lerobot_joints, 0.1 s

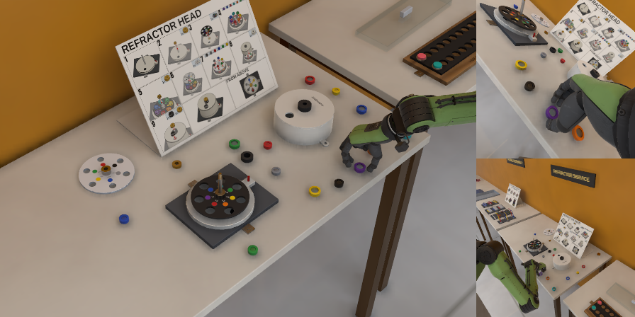R joints -22 28 120 -68 47, 364 -313 21, 0 0 -100, 87 -48 0, 37, tips 15 20 124, 24 72 125, 6 73 126, -10 40 66. Torso joints 826. Base. Camera 725 946 1286, -3 -71 -70, -100 4 1
{"j1.pos": -21.9, "j2.pos": 28.1, "j3.pos": 119.6, "j4.pos": -67.9, "j5.pos": 46.5, "grip.pos": 39, "thumb_x.pos": 14.7, "thumb_y.pos": 20.4, "thumb_z.pos": 124.5, "index_x.pos": 24.2, "index_y.pos": 72.5, "index_z.pos": 125.2, "middle_x.pos": 6.4, "middle_y.pos": 73.2, "middle_z.pos": 125.5, "ring_x.pos": -9.9, "ring_y.pos": 39.9, "ring_z.pos": 65.9, "t1.pos": 826.5, "forward.pos": 0.0, "left.pos": 0.0, "turn_left.pos": 0.0}

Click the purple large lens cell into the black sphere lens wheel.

{"j1.pos": -22.2, "j2.pos": 28.0, "j3.pos": 118.8, "j4.pos": -66.2, "j5.pos": 46.4, "grip.pos": 39, "thumb_x.pos": 14.6, "thumb_y.pos": 20.5, "thumb_z.pos": 124.4, "index_x.pos": 24.1, "index_y.pos": 71.9, "index_z.pos": 125.8, "middle_x.pos": 6.3, "middle_y.pos": 73.4, "middle_z.pos": 125.5, "ring_x.pos": -9.9, "ring_y.pos": 40.7, "ring_z.pos": 65.1, "t1.pos": 826.5, "forward.pos": 0.0, "left.pos": 0.0, "turn_left.pos": 0.0}
